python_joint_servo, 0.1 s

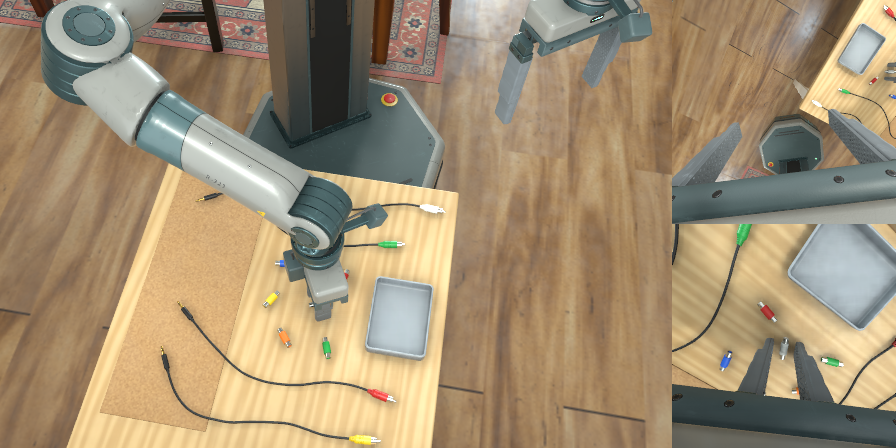R joints 100 49 -116 91 96 -71 -42, 644 -370 12, 0 0 -100, 99 -16 0, 31. L joints 112 9 -91 75 -69 98 -113, 628 -24 297, 0 0 -100, 0 -100 0, 128. Torso joints 675. Camera 1063 -562 1026, -45 23 -86, 45 89 1
right.servo_j([1.739, 0.860, -2.021, 1.583, 1.676, -1.247, -0.727])
right.gripper.move(0.031)
left.servo_j([1.960, 0.152, -1.594, 1.309, -1.209, 1.703, -1.964])
left.gripper.move(0.128)
torso.move(0.675)

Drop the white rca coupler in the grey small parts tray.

right.servo_j([1.735, 0.861, -2.022, 1.583, 1.675, -1.244, -0.727])
right.gripper.move(0.001)
left.servo_j([1.960, 0.151, -1.594, 1.308, -1.209, 1.703, -1.965])
